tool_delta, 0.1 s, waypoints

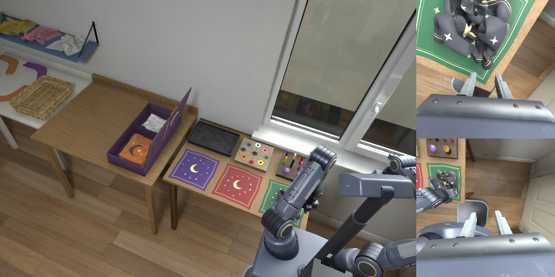R 843 1112 750, 5 99 13, 98 -2 -22, 39. L 636 1499 840, 0 100 1, 100 0 -2, 40. Base. Camera 1564, 5 74 67, 100 -7 0

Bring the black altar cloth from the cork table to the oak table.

R500499500 L499501518500499498500 B500500500
